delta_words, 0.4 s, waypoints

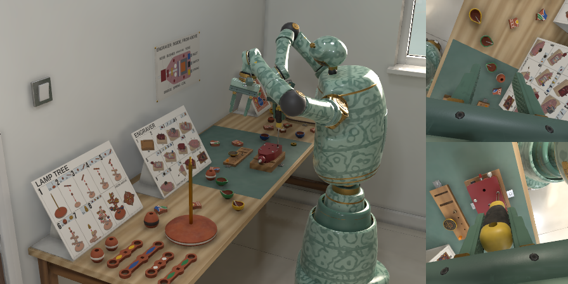R 311 848 2415, 3 100 5, 84 0 -54, 31. L 104 704 2064, -24 96 -14, -95 -20 22, 48. Base. Camera 1079, 0 38 93, 100 -1 0

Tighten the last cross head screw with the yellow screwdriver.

R down 3 near 1 cw 52 tipleft 1 close 31 L left 1
